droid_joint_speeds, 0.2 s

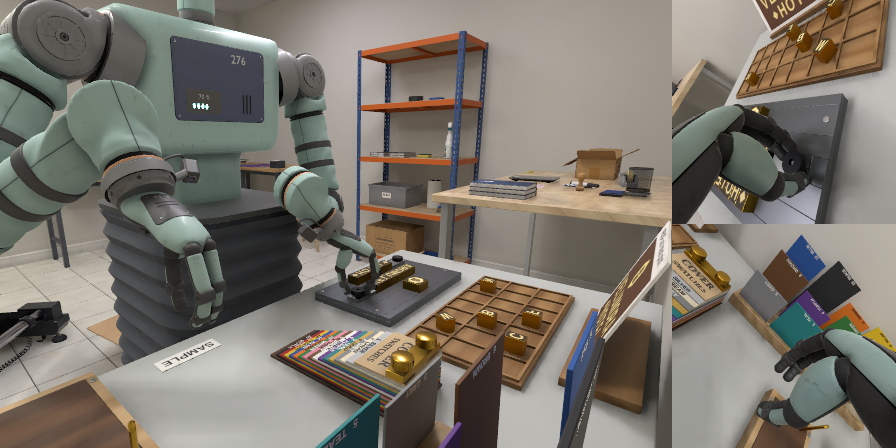R joints 6 34 -10 135 56 -111 68, 381 -251 142, 0 0 -100, 100 0 0, 33, tips 12 16 104, 18 62 105, 4 62 105. L joints 12 8 -50 112 46 -163 165, 321 94 38, 0 0 -100, -62 -79 0, 23, tips 13 -21 104, 20 -57 105, 6 -56 105. Torso joints 317. Base. Camera 714 -420 303, -64 74 -22, 76 65 0

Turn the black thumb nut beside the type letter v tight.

[-0.01, 0.00, -0.01, -0.01, -0.02, 0.03, -0.01, 0.58, 0.000, 0.000, 0.000, 0.000, 0.000, 0.000, 0.000, 0.000, 0.000, 0.42, 0.94, -0.66, 0.49, -0.37, 1.50, -1.42, 0.78, 0.000, -0.005, 0.000, 0.000, 0.009, 0.000, -0.005, -0.016, 0.001, 0.005, 0.000, 0.000, 0.00]
